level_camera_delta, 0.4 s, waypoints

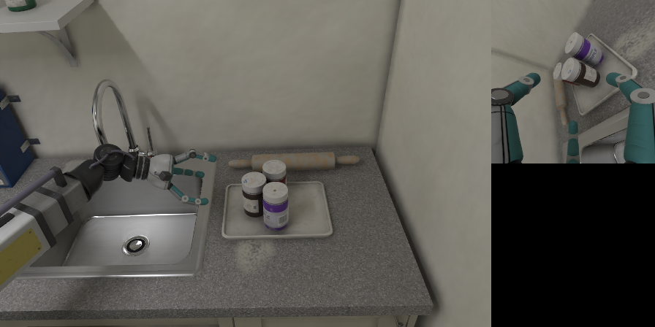R -151 656 813, 91 39 16, -38 92 -6, 112, tips 0 -64 146, 55 32 147, -55 32 147. Camera 1717, -4 60 80, 100 6 0

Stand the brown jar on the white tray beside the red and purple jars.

R493492497500499496499t500501500i500500500m500500500
